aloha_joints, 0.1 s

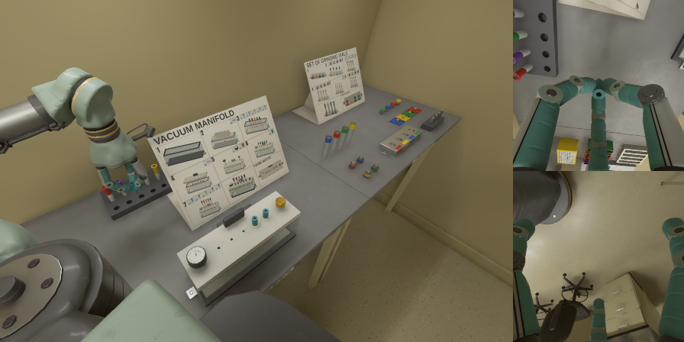R joints 162 67 -127 102 -124 153 -130, 332 -430 442, 0 0 -100, 14 -99 0, 142, tips 0 -84 145, 73 42 146, -72 42 146. L joints 90 107 -83 120 -127 118 -92, 240 542 194, 1 1 -100, 41 -91 0, 10, tips 0 13 146, 11 -5 146, -11 -6 145. Torso joints 420. Base. Head 35 42. Camera 90 49 612, 60 43 -68, 58 -82 0
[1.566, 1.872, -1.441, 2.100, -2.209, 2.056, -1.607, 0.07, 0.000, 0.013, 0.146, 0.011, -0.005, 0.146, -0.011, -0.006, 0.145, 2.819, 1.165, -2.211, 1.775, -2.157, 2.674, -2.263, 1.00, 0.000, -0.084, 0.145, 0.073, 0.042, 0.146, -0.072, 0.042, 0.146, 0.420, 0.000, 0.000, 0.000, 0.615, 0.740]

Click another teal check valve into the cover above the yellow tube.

[1.608, 1.814, -1.454, 2.295, -2.188, 2.086, -1.481, 0.00, 0.000, 0.004, 0.141, -0.001, 0.002, 0.139, 0.000, 0.001, 0.139, 2.817, 1.165, -2.210, 1.775, -2.156, 2.672, -2.261, 1.00, 0.000, -0.084, 0.145, 0.073, 0.042, 0.145, -0.072, 0.041, 0.146, 0.421, 0.000, 0.000, 0.000, 0.616, 0.740]
